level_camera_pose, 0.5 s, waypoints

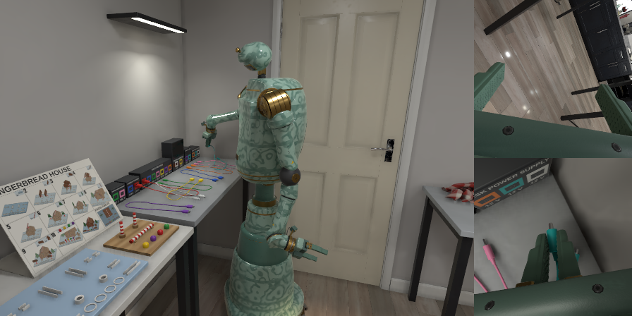R -209 465 2096, -19 91 36, 54 -21 82, 11. L 367 746 1137, 94 32 -14, 14 -72 -68, 110. Base. Camera 1437, 0 26 97, 100 -1 0
R448616774481591536554479582011 L592686534594532486514428432110 B500500500

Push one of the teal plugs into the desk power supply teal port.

R445625774455573551528458586000
